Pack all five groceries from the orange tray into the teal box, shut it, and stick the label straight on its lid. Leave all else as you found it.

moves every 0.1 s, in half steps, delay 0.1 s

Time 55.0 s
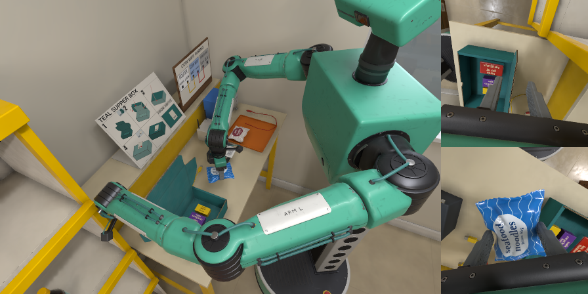C546 R484730424500600500516500401070e508648510 L416701349505599511410500543040e494627299

R440496404500530502500e448516402
R440496404498530502500e454516401
R440496404498530500500
R440496404498530500500
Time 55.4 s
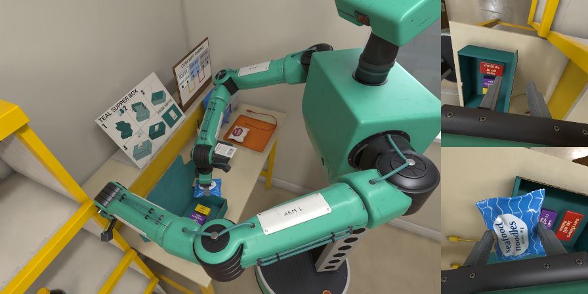C546 R471730404500600501494501400070e498652490 L416701349505599511410500543040e494627299

R440496404498532502500
R440498406500532502500
R441504408500530500500e481504383
R444516413498528500500
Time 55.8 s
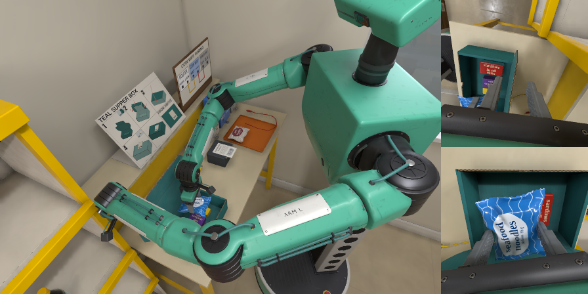C546 R458729383500600501471501404070e492655468 L416701349505599511410500543040e494627299

R461550438498520502500
R482586469500510502500
R495604493
R499602504
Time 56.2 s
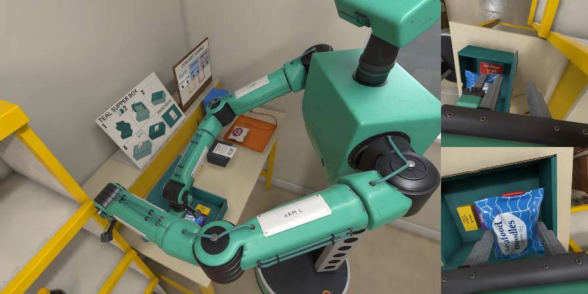C546 R449739369501600501457501410070e492660448 L416701348505599511410500543040e494627299

R502582508e522530465
R503556505
R503526504
R503510505
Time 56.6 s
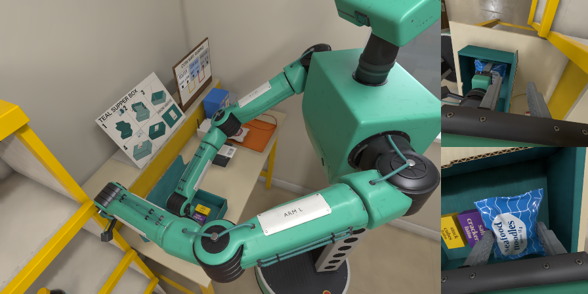C546 R449757369500600500457501410070e497666441 L416701349505599511410500543040e494627299

hold
hold
R503500504500500500533
R502500502
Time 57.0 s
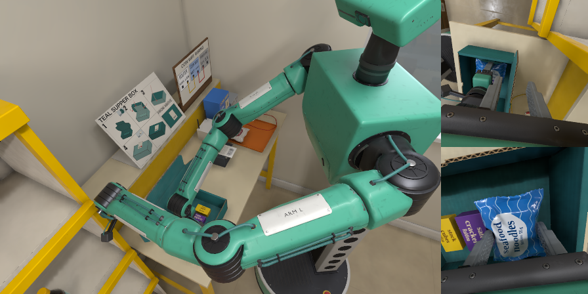C546 R449758369500600500457500410070e497667441 L416701349505599511410500543040e494627299

hold
hold
R502482502
R502456502
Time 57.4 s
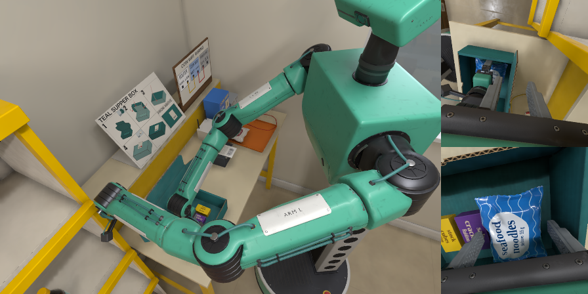C546 R449758369500600500457500410103e497667441 L416701349505599511410500543040e494627299

R503426504500502500500
R505404507e475460538
R512404528500508500500e477460558
R526426560500518500500e488474584
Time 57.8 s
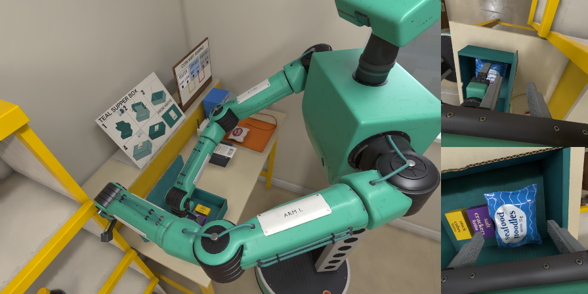C546 R449745370500600500456500410103e494662448 L416701349505599511410500543040e494627299

R538458586500524500500e504490603
R543482602500528500500e515500607
R545496605500530498500e525504605
R546500607500530498500e533504604
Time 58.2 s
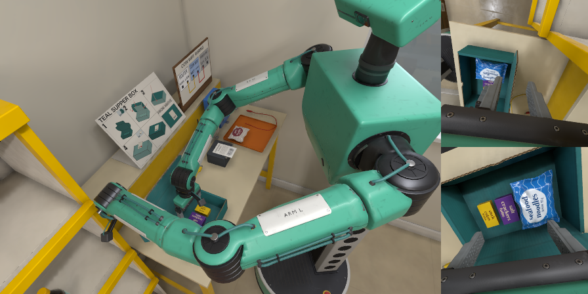C546 R455735385499600501443500418103e494658468 L416701349505599511410500543040e494627299

R545502605500530498500e536500599
R545502605500530500500
R545500603500530500500
R545500603500528498500
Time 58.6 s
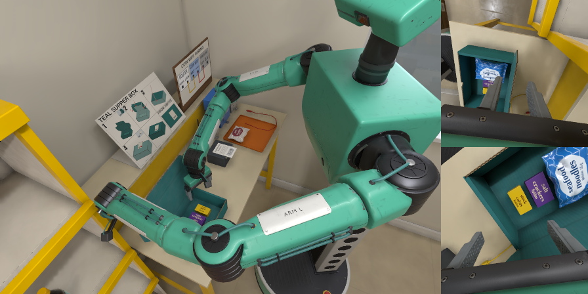C546 R464735408499600500426499432103e502658491 L416701349505599511410500543040e494627299

R545500603500528498500e552486586
R545500603502530500500e553480583
R545500603502530500500e559480580
R545500601500530500500e564478577
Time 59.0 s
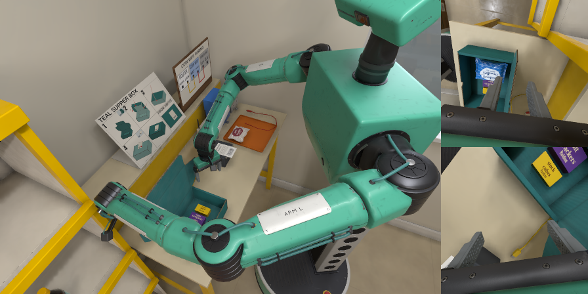C546 R473735430499600500414499450103e513655511 L416701349505599511410500543040e494627299

R545500601500528500500e565472573
R545500603500528500500
R543500604500530500500
R543500602500530500500
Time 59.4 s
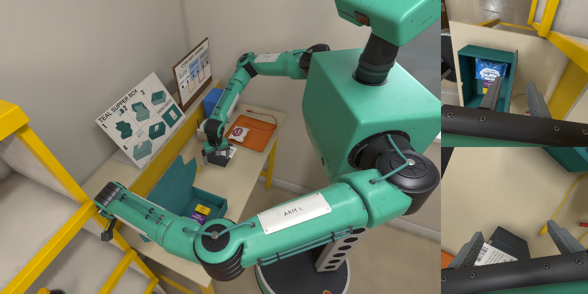C546 R483735451499600500405499469103e528650527 L416701349505599511410500543040e494627299

R545502601500528498500
R545504601500528500500
R545508601500530500500
R544512599500530500500
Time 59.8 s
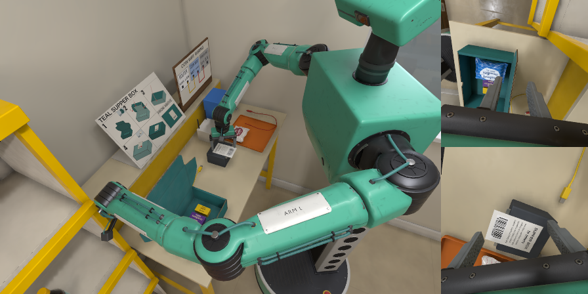C546 R491736473499600500400499490103e545641539 L416701349505599511410500543040e494628299

R544516599500530500500
R542520600500530500500
R542522600502528500500
R542524598500528500500
